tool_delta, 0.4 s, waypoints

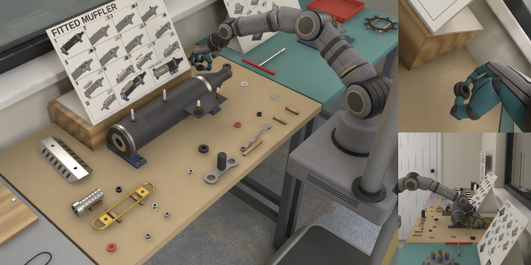R 6 977 1476, 0 100 0, -85 0 53, 15, tips 15 20 91, 15 57 92, 5 37 55. Base. Camera 1828, 0 66 75, 100 0 0

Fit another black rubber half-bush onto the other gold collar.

R556445417500500494485t499502499i500495498m500500499 B500500500
